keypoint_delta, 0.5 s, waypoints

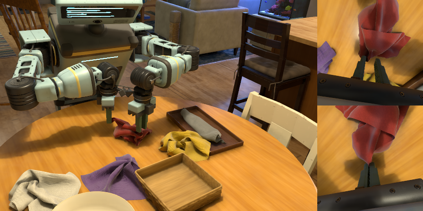R -171 663 1111, 1 100 -1, 9 -1 -100, 2. L -36 650 1043, -1 100 0, 60 1 80, 22. Base. Camera 717, 2 47 88, 100 -5 0

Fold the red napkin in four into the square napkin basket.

R501500500498500504499500495 L515470525489500506511500494 B500499500
